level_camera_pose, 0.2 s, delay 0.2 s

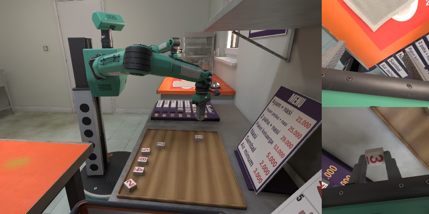R 206 348 885, 0 100 0, -69 0 -73, 33. L 109 170 1490, 0 100 0, 58 0 -81, 110. Base. Camera 424, -1 32 95, 100 2 0
R551587471500600500431500427033 L527543623500600500558500419110 B500500500

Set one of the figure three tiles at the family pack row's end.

R545587484500600500484500401000
